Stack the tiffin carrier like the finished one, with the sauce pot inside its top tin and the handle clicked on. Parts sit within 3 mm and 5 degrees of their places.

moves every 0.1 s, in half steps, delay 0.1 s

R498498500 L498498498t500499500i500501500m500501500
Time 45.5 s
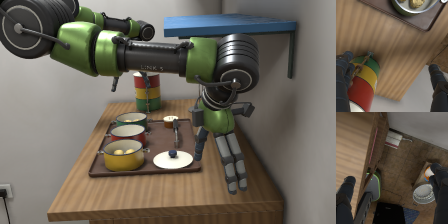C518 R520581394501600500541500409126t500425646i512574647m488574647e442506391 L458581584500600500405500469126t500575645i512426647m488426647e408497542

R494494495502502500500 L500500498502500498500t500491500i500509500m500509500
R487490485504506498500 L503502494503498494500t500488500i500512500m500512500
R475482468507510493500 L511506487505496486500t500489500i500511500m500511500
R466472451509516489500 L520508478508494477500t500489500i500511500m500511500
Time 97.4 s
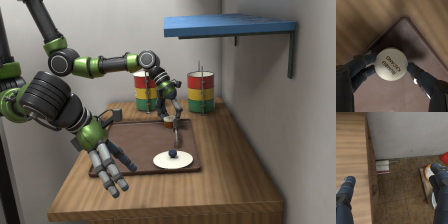C518 R472588403557579479493479402126t500425646i512574647m488574647e386555464 L498606550510599510567500426050t500533645i512466647m488466647e395550573

L498460502
L498470502
hold
hold
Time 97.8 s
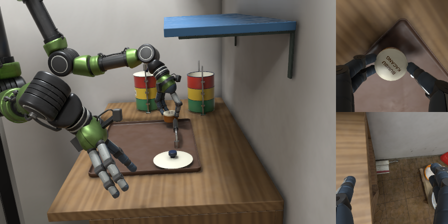C518 R472588403557579479493479402126t500425646i512574647m488574647e386555464 L498601550511599510567500426050t500533645i512466647m488466647e395550573

hold
hold
L497488510
L496476522500498500500
L496460547500494500500
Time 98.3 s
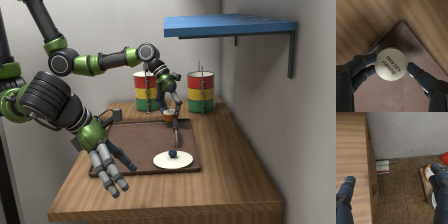C518 R472588403557579479493479402126t500425646i512574647m488574647e386555464 L498600550510599510567500426050t500533645i512466647m488466647e395550573

L496450567500492502500
L499436586500488502500
L504424598500484500500
L513414601500482500500
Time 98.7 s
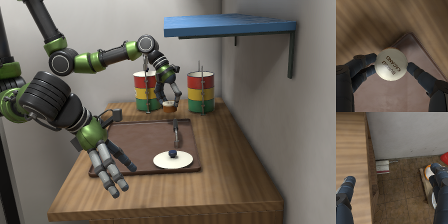C518 R472588403557579479493479402126t500425646i512574647m488574647e386555464 L498592560509599510570500429050t500533645i512466647m488466647e395550575

L522408596502480500500
L536404587502478502500
L549402578502478502500
L564404567500478500500
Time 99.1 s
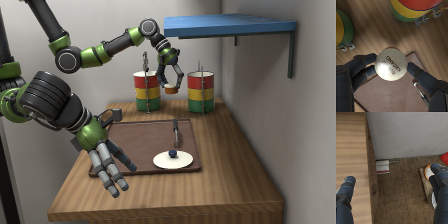C518 R472587403557579479493479402126t500425646i512574647m488574647e386555464 L502577577508599511578500437050t500533645i512466647m488466647e401548579

L577410560500478500500
L587420559502478500500
L595428558502478500500
L593440558502480500500
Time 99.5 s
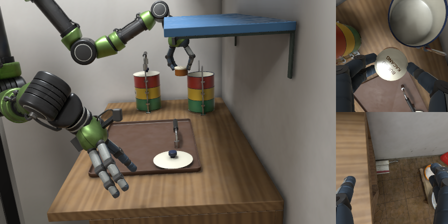C518 R472588403557579479493479402126t500425646i512574647m488574647e386555464 L514562588506599512586501448050t500533645i512466647m488466647e416540583

L589450553500484500500
L570474544500488500500
L551496532
L526524518502496498500
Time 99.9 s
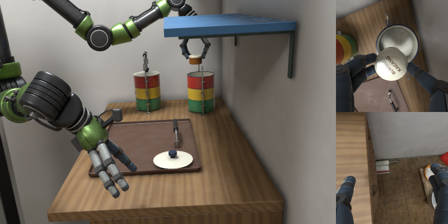C518 R472588403557579479493479402126t500425646i512574647m488574647e386555464 L530553597504599513591502458050t500533645i512466647m488467647e431528587

L511542507
L500548502
L498544500
L498526500
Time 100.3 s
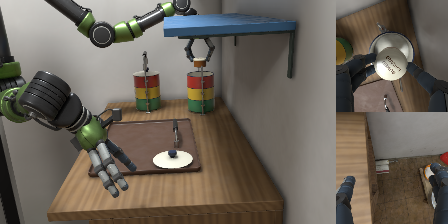C518 R472587403557579479493479402126t500425646i512574647m488574647e386555464 L534559599504599514591502459050t500533645i512466647m488467647e433527587

hold
L496502500
hold
hold
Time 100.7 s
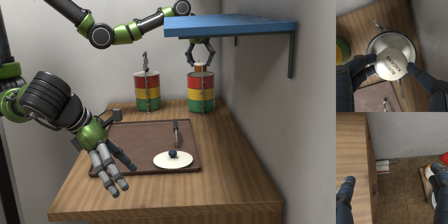C518 R472588403557579479493479402126t500425646i512574647m488574647e386555464 L534563599504599514591502459050t500533645i512466647m488467647e432528587

hold
L498510500498500500500
L500526500
L500546502
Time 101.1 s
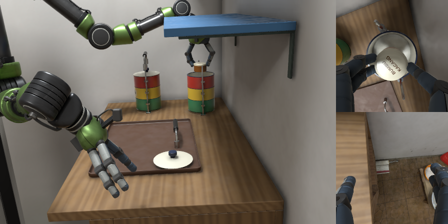C518 R472587403557579479493479402126t500425646i512574647m488574647e386555464 L534564599504599513591502459050t500533645i512466647m488467647e431528587

L498558502
L496558502
L496552500
L498538500
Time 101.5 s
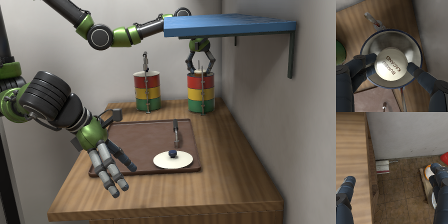C518 R472588403557579479493479402126t500425646i512574647m488574647e386555464 L534573599504599513591502459050t500533645i512466647m488467647e430529587

L498528500
L498516500
hold
hold
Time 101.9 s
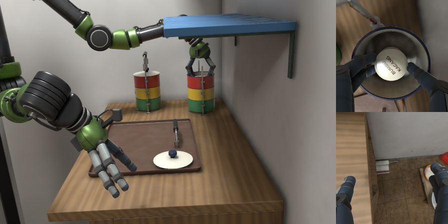C518 R472587403557579479493479402126t500425646i512574647m488574647e386555464 L534578599504599513591502459050t500533645i512466647m488467647e430529587

hold
Lt500494499i500506499m500506499
Lt500499500i500501500m500500501
Lt500502500i500498500m500498500
Lt500503500i500497500m500497500
Lt500503500i500497500m500497500
Lm500497500
Lt500503500m500496500
Lm500495499
